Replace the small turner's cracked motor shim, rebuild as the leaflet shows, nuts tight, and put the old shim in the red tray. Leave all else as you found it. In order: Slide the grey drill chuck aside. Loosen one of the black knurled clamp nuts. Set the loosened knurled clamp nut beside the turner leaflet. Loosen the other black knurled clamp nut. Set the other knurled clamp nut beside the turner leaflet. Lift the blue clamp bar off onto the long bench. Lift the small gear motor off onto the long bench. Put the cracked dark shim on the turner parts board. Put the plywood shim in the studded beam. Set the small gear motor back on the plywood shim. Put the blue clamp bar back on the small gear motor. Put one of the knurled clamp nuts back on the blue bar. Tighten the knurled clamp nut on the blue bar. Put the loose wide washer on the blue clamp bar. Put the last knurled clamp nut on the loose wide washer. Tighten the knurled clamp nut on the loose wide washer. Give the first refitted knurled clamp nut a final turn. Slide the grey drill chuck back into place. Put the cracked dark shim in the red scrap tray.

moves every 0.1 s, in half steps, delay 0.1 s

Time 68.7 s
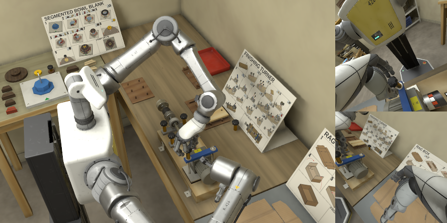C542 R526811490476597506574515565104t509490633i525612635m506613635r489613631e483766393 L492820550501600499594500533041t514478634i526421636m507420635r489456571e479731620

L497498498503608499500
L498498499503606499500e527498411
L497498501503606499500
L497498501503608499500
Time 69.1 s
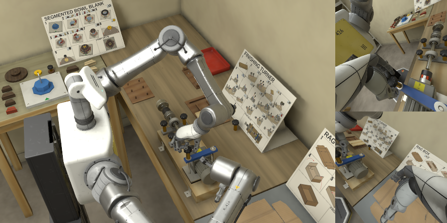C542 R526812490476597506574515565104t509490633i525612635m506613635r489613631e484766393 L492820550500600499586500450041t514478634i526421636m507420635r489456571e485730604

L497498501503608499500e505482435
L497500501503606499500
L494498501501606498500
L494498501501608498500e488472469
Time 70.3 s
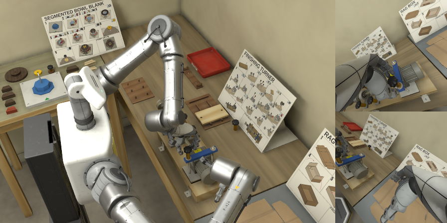C542 R526811490476597506574515565104t509490633i525612635m506613635r489613631e484766393 L492821550499600501408499462041t514478634i526421636m507420635r489456571e476716606

L494498501498608499500e458506610
L494498501498608499500
L494498501498588499500t501496500i500504500m500503500
L496496502497550498500t501495500i500506500m500505500
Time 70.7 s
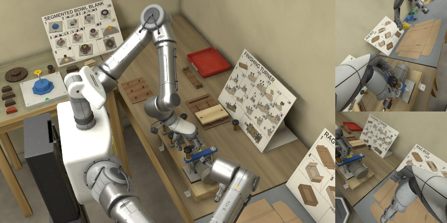C542 R526811491476597506574515565104t509490633i525612635m507613635r489613631e484766393 L492821550500600502406499533040t514477634i526422636m507421635r489456571e467717627

L497498501496518500500t501495500i500506500m500505500
L498498499497504501500t501496500i500506500m500505500
Lt501496500i500506500m500505500
L496498502500496500500t501496500i500506500m500505500e500496493
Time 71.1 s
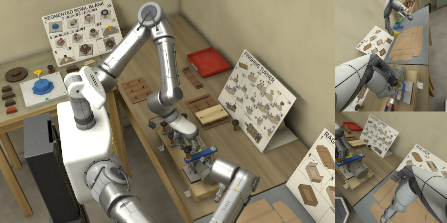C542 R526812490476597506574515565104t509490633i525612635m506613635r489613631e483766393 L492820550500600500408500540026t515472634i526430636m507428636r489456571e466718630

L496500502500482500500t500501500i499501500m500505500e509496482
L496500502500462500500t500494499i499504499m500503499
L496500502500440500500t501486496i498508497m500506497r500500497
L494500501500416500500t502479494i498512497m500509496e543494411
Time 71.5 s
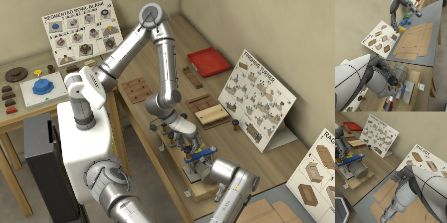C542 R526811490476597506574515565104t509490633i525612635m506613635r489613631e484766393 L492820550500600500401500516024t515470634i526431636m507429636r489456571e469717623

L496500500500400500500t502481494i498511496r500500497
L497498501503392499500t501482494i498512496r500500497e542502392
L496498502502392501500t501482494r500500497
L496498502502392501500t501482495i498511497m499509496r500500497e530516420
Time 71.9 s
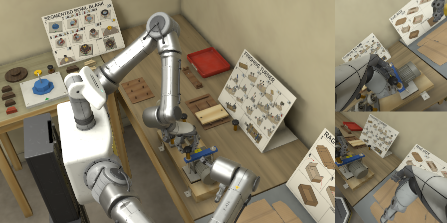C542 R526812490476597506574515565104t509490633i525612635m506613635r489613631e484766393 L492820550500600499422499437023t515469634i526431635m507429635r489456566e477717603

L496498502502394501500t501482495r500499497
L494498501503394499500t501482495r500499497
L494498501500394500500t501481495r500499497
L496498502500394500500t501482495e520530486
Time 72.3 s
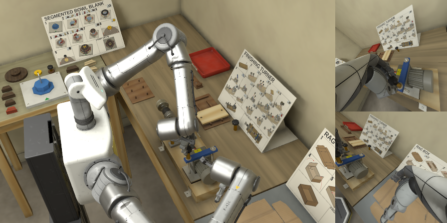C542 R526812490476597506574515565104t509490633i525612635m506613635r489613631e484766393 L492820550500600500480500402023t515469634i526431636m506430635r489455562e482722593

L496498502500396500500t501482495r500499498
L494498501500396500500t501481495
L496498502499394502500t501481495r499499499e511532528
L496498502499394502500t501481494m500508497
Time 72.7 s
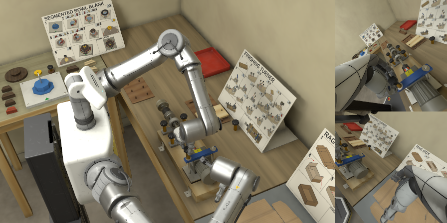C542 R526812490476597506574515565104t509490633i525612635m506613635r489613631e484766393 L492820550500600501554500416023t515470634i526431636m506430635r489454560e485728596

L494498501498394499500t501481494
L494498501498394499500t501481494
L496498502497394501500t501481494e491514567
L496498502497396501500t501481494
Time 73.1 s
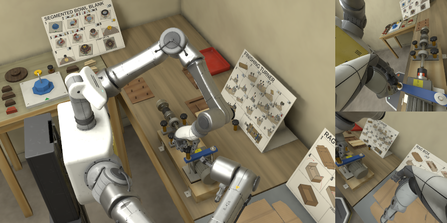C542 R526811490476597506574515565104t509490633i525612635m506613635r489613631e484766393 L492820550500600501599500487023t515470634i526432636m507430635r488454560e484732608

L496498502498396499500t501481494
L496498502498394499500t501481494
L496498502498394499500t501481494e457494582
L496498502497394498500t501481494
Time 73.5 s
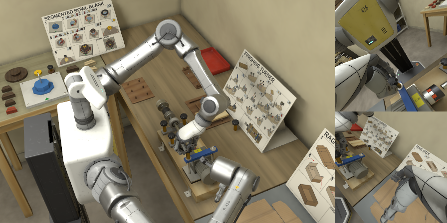C542 R526812490476597506574515565104t509490633i525612635m506613635r489613631e483766393 L492820550499600501581500559023t515470634i526432636m507430635r488454560e478731624

L496498502497394498500t501481494
L496498502497394498500t501481494
L496498502498394499500t501481494
L494498501499394497500t501481494
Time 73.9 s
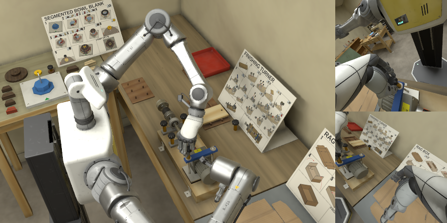C542 R526811490476597506574515565104t509490633i525612635m506613635r489613631e483766393 L492820550498600501516499599023t515470634i526432636m507430635r488454560e466725637

L494498501499414497500t500482495
L496498502498454496500t500482494
L496498502t500481494
Lt500484496i498509497m500507498
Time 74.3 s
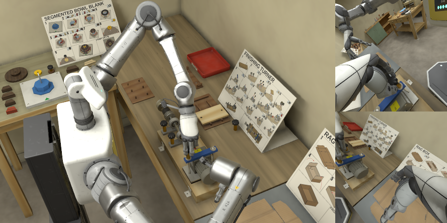C542 R526811490476597506574515565104t509490633i525612635m506613635r489613631e483766393 L492820550499600500485500599023t515470634i526432636m507430635r488454560e460719638

Lt500485496
L496498502501500498500t500491498i499505499m500504499
L496498502501496498500t500499500i500501500m500501500
L497498501500492500500t500501500i500499500m500500499
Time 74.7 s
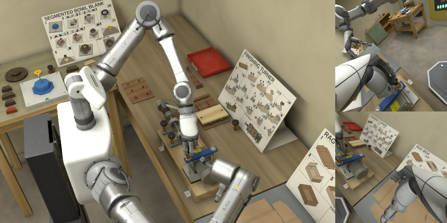C542 R526811490476597506574515565104t509490633i525612635m506613635r489613631e484766393 L492820550500600500485500599025t515470634i526431636m507429636r488454560e460719637

Lm500500499
L496500502500500500500t500500499i500499500m500499500
L496500502500508500500t500501500i500499500m500499500
L497498501500522500500t499504500i500496500m500496500
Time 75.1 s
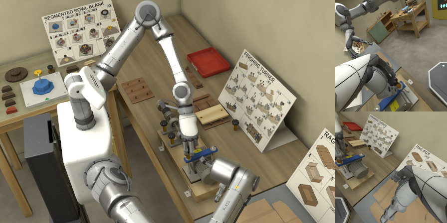C542 R526811490476597506574515565104t509490633i525612635m506613635r489613631e484766393 L492820550500600500484500599028t515472634i526429636m507427635r488454560e460719637

L497498501500540500500t499507500i499490499m500492499r500502505
L497498501500562500500t499505500i499492499m500493500r500501506
L497500501500586500500m500497500r501501506e546544486
L499500502500600500500r501501506
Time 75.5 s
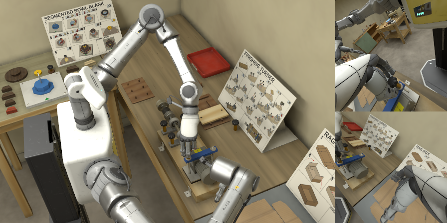C542 R526811490476597506574515565104t509490633i525612635m507613635r489613631e483766393 L492820550500600500527500596041t514478634i525420635m507420635r489455566e466726637

L497500501500606500500
L497500501500606500500i500501500r500501503
L497498501502608501500e559520419
L497498501502608501500r500500501
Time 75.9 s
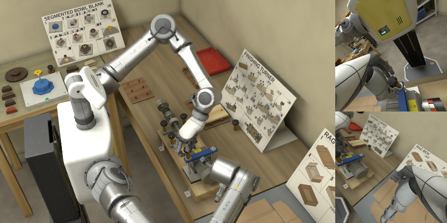C542 R526812490476597506574515565104t509490633i525612635m506613635r489613631e483766393 L492820550500600499586500550041t514478634i525421635m507420635r489457571e477732626

L497498498503606499500
L497500498503606499500e537502410
L497500501503606499500
L497498501503608499500
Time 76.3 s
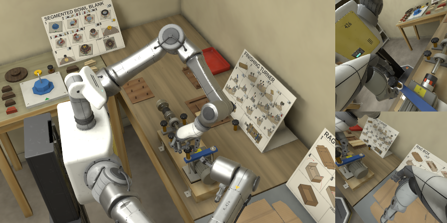C542 R526812490476597506574515565104t509490633i525612635m506613635r489613631e484766393 L492820550500600499594500467041t514478634i525421635m507420635r489456571e485733609

L497498501503608499500e511486425
L497498501503606499500
L496498502503606499500
L496498502501608498500e493474458
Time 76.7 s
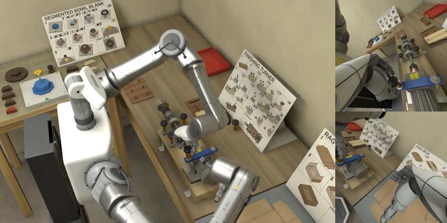C542 R526811490476597506574515565104t509490633i525612635m506613635r489613631e484766393 L492820550499600499553500415041t514478634i525421635m507420635r489456571e485729597

L497498501501608498500
L496498500501608498500
L496498500501606498500
L496498502499606497500e481470512
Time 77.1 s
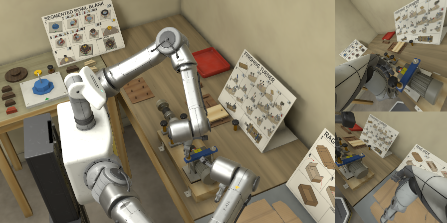C542 R526811490476597506574515565104t509490633i525612635m506613635r489613631e484766393 L492820550499600500479499402041t514478634i525421635m507420635r489456571e483724594

L496498502499608497500
L496498502501608498500
L496498502501606498500e474482562
L497498501498606499500
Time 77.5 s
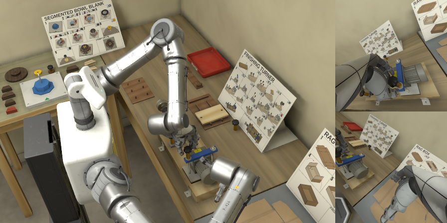C542 R526812490476597506574515565104t509490633i525612635m506613635r489613631e484766393 L492820550500600501412500453041t514478634i525421635m507420635r489456571e478718603

L496498500498606499500e463496599
L496498502498606499500
L495498504498608499500e448510616
L495498504498590499500t500498500i500502500m500502500
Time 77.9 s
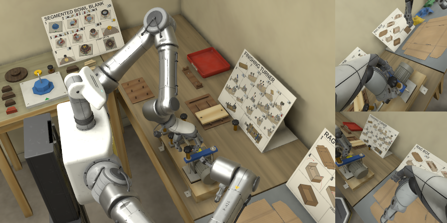C542 R526811490476597506574515565104t509490633i525612635m506613635r489613631e484766393 L492820550500600501404500527041t514478634i525421635m507421635r489456571e470718624

L496496502497550501500t501496500i500503500m500504500
L497498501497516501500i500503500m500504500
L497498498497504501500t501496500i500503500m500504500
Li500503500m500504500
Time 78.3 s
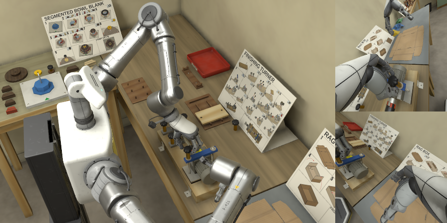C542 R526812490476597506574515565104t509490633i525612635m506613635r489613631e483766393 L492820549500600500409500541032t515473634i525425635m507426635r489456571e466719631

L496498502500494500500t500497500i500503500m500504500
L498500503500480500500t500497500i500503500m500504500
L497500501500462500500t500497500i500503500m500504500
L496500500500440500500t501497500i500503500m500504500e532496440
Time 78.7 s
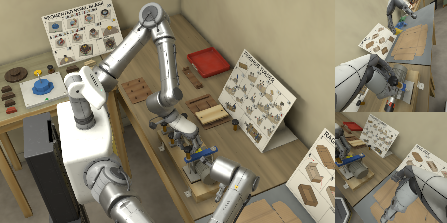C542 R526811491476597506574515565104t509490633i525612635m506613635r489613631e484766393 L492820550499600500403499522026t515471634i526428635m507430635r489456571e468719628

L496498500500416500500t500499500i500499500m500501500
L497498498501400498500t501491498i499503499m500504498r500500498e547496393
L497500501503394499500t501484495i499507498m500507496r500500497
L497500501503394499500t502481494i499508498m500509496r500500497e539508402
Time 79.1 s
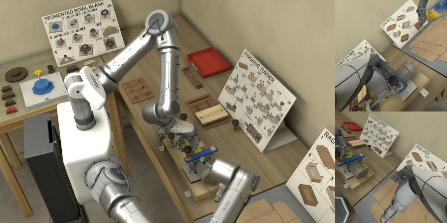C542 R526811490476597506574515565104t509490633i525612635m507613635r489613631e484766393 L492820550500600499408499462024t515470634i525429635m507430635r489456569e476719609

L497498501503392499500t501481495i499508498m500509497r500500497
L497498501500392500500t501482495r500500497
L499498502500392500500t501482495i499508498r500500497e523526455
L499498502502394501500t501482495r500500497
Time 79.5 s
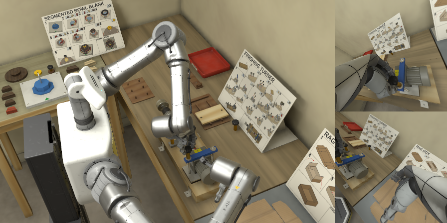C542 R526812490476597506574515565104t509490633i525612635m506613635r489613631e484766393 L492820550500600499470500405023t515469634i525430635m507431635r489456565e482722596

L499498502502394501500t501481495r500499497
L499498502500392500500t501481494r500499497
L498500503500392500500t501482494m499509496e514530511
L498500503500392500500t501481494r500499498
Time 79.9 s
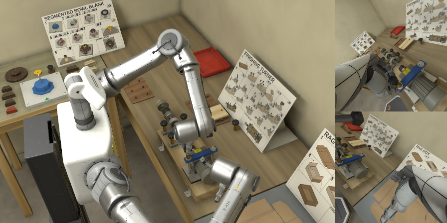C542 R526811490476597506574515565104t509490633i525612635m507613635r489613631e484766393 L492820549500600500545500410023t515469634i526430635m507431635r489455562e485728595

L498498503500392500500t501481494
L498498503497394501500t501481494r499499499
L497498505497394501500t501481495r499499499e496520561
L495498504499392502500t501481494
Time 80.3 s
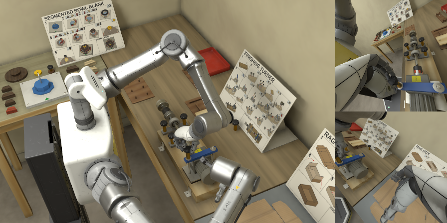C542 R526812490476597506574515565104t509490633i525612635m506613635r489613631e484766393 L492820549500600500591500458023t515469634i525430635m506431635r489454560e486733605

L495498504500392500500t501481494m500508497
L495498504498392499500t501481494
L495498504497392501500t501481494e465498584
L495498504497392501500t501480494
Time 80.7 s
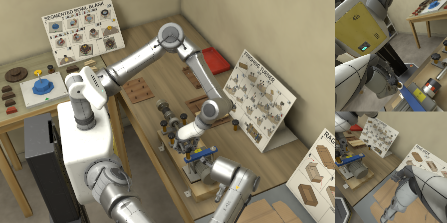C542 R526811490476597506574515565104t509490633i525612635m506613635r489613631e484766393 L492820550500600501594499533023t515470634i525430635m507431635r488454560e480733621

L495498504497392501500t501480494
L495498504498392499500t501480494
L493498503498392499500t501480494
L494498501498392499500t501480494
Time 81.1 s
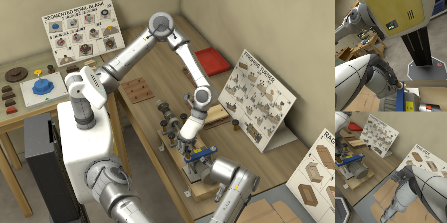C542 R526811490476597506574515565104t509490633i525612635m506613635r489613631e483766393 L492820550500600501544499590023t515470634i525430635m507431635r488454560e469728636

L494498501498392499500t501480494
L494498501497412498500t501480494
L494498501497452498500t501481494
L494498501t501480494
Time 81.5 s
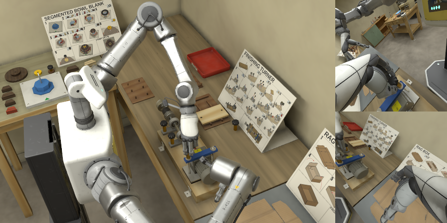C542 R526811490476597506574515565104t509490633i525612635m506613635r489613631e483766392 L492820550500600500486500599023t515470634i525430635m507431635r488454560e461720638

Lt501480494
Lt501481494
L494498501500498500500t500489497i500504499m500504498
L494498501500494500500t500499500i500501500m500501500
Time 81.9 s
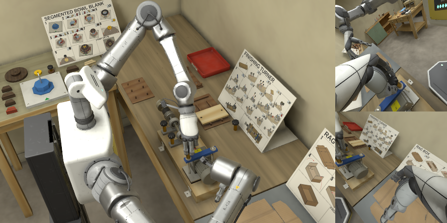C542 R526812490476597506574515565104t509490633i525612635m507613635r489613631e483766393 L492820550500600500485500599023t515470634i526430635m507431635r488454560e461719638

L493498500500494500500t500501500i500499500m500499500
L493498500500494500500
L494500501500500500500t500500499i500499500
L497500501500510500500t500500499i500499500m500499500
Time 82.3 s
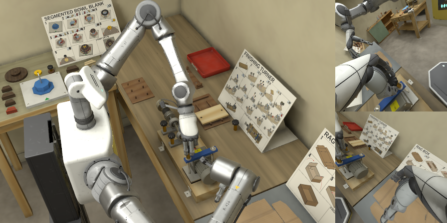C542 R526811490476597506574515565104t509490633i525612635m506613635r489613631e483766393 L492820550500600500482500598027t515472634i526429635m507429635r488454560e460719638

L497498501500524500500t499503500i500496500m500496500
L497498501498540499500t499506500i500493500m500491500r500502505
L499500502500560500500t499506500
L499500502500584500500t499503500m500496500r500500507e544546485
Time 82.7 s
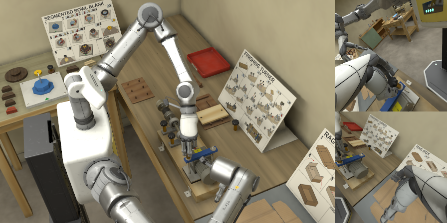C542 R526811490476597506574515565104t509490633i525612635m506613635r489613631e483766393 L492820550500600500511500599040t514478634i526422635m507421635r488455564e464725639

L499500502500600500500r501501506
L497498501500606500500r501501505
L497498501500606500500t500499500
L497500501502606501500r500500502
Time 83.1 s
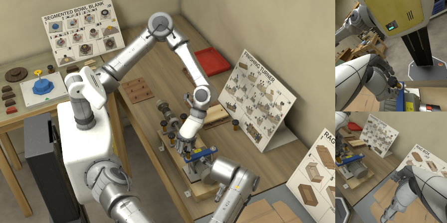C542 R526812490476597506574515565104t509490633i525612635m506613635r489613631e483766393 L492820550501600499581500559041t514478634i526421635m507421635r489456570e475732631

L497500501502606501500
L498500499503608499500e548506407
L498500499503608499500
L496498500503608499500
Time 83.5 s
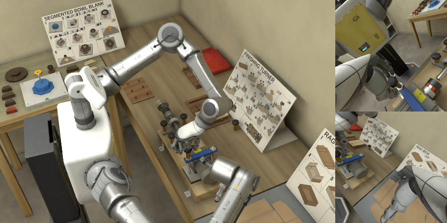C542 R526811490476597506574515565104t509490633i525612635m506613635r489613631e484766393 L492820550500600499599500485041t514478634i526421635m507421635r489456571e484734614

L496498502503606499500e520490418
L497498501503606499500
L497498501503606499500
L497498501502608497500
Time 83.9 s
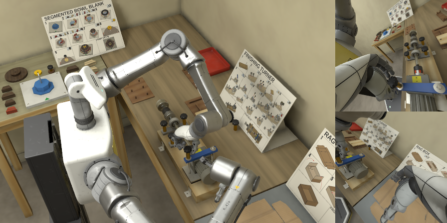C542 R526811490476597506574515565104t509490633i525612635m506613635r489613631e484766393 L492820550499600499561500421041t514478634i526421635m507421635r489456571e486732600

L497498501502608497500e493472458
L497498501501608498500
L496498502501606498500e485470482
L496498502501606498500
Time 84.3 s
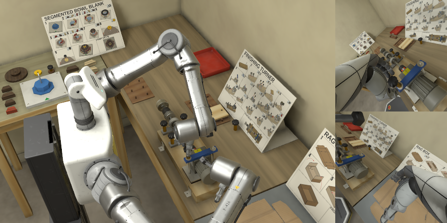C542 R526811490476597506574515565104t509490633i525612635m506613635r489613631e484766393 L492820550499600499498499400041t514478634i526421635m507421635r489456571e484726595

L497498501501608498500
L497498501501608498500e479474527
L496498502501606498500
L494498501500606500500
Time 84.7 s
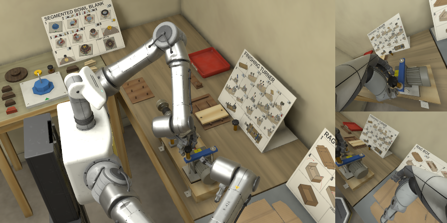C542 R526812490476597506574515565104t509490633i525612635m506613635r489613631e484766393 L492820550500600501429500430041t514478634i526421635m507421635r489456571e480721601

L496498500498608499500e469488584
L496498502498608499500
L496498502498606499500e454502613
L496498502497606501500
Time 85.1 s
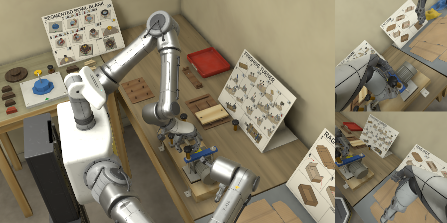C542 R526811490476597506574515565104t509490633i525612635m506613635r489613631e484766393 L492820550500600501400499509041t514478634i526421635m507421635r489456571e473720620

L496498502498588499500t500498500i500502500m500503500
L496498502498550499500t501496500i500504500m500505500
L497498501497518501500
L497498498497506501500t500497500i500504500m500505500
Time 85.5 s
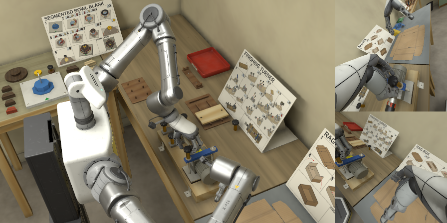C542 R526811490476597506574515565104t509490633i525612635m506613635r489613631e483766393 L492820550500600501409500541033t515474634i526425635m507425635r489456571e467722632

L496498500497500501500t500497500i500504500m500505500
L496498502498494499500m500505500
L498498503498482499500t500497500i500504500m500505500e508496484
L496500502500462500500t500497501m500499500
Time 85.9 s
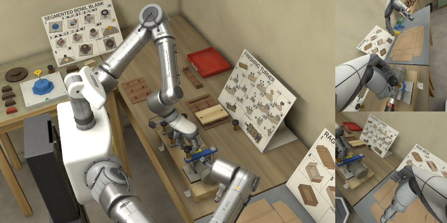C542 R526811491476597506574515565104t509490633i525612635m506613635r489613631e484766393 L492820550500600500405500532027t515472634i526429635m507429636r489456571e467721632

L496500500500440500500t500501500i500501500
L496500500502416501500t500495498i499502499m500505498r500500499e545492411
L497498501502400501500t501487496i499505498m500510497r500500497
L496498502503392499500t501481495i498508498m499512496
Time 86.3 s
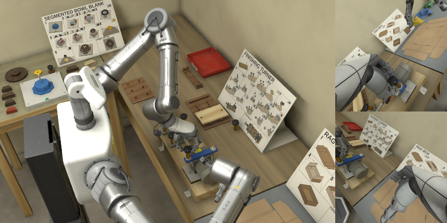C542 R526812490476597506574515565104t509490633i525612635m506613635r489613631e484766393 L492820550499600499402499481024t515470633i526430635m507429635r489456570e475720616

L496498502503392499500t501483495r500500497e539506402
L496498502503394499500t501483495i499508498m500511496r500500497
L495500504502394501500t501483495r500500497
L495500504500394500500t501483495m500511496r500500497e523526455
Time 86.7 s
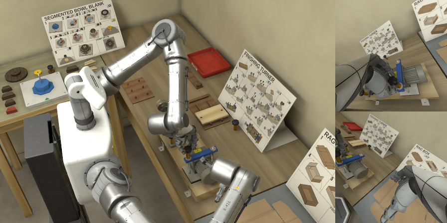C542 R526812490476597506574515565104t509490633i525612635m506613635r489613631e484766393 L492820550500600500452500412023t515469633i526431635m507429636r489456566e482723599

L496498502500394500500t501483495r500499497
L494498501502394501500t501483495r500499497
L494500501500394500500t501483495r500499497
L494498501500396500500t501483495e513530513
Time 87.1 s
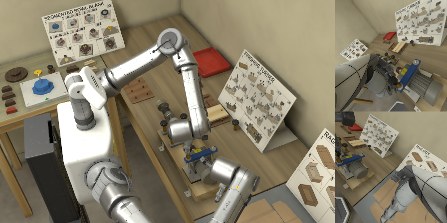C542 R526812490476597506574515565104t509490633i525612635m506613635r489613631e484766393 L492820550500600500518500402023t515469633i526431635m507429636r489455562e485729595

L494498501499396502500t501483495r500499498
L494500501497394501500t501483495
L494498501498394499500t501483495r500499499e502524550
L494498501498394499500t501483495
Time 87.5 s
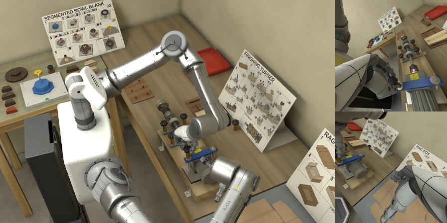C542 R526811491476597506574515565104t509490633i525612635m506613635r489613631e484766393 L492820550500600501581500442023t515470634i526431635m507430636r489454560e486734603

L494500501498394499500t501482495
L494498501497394501500t501482495e480512575
L497498501497394501500t501482495
L497500501498394499500t501482495
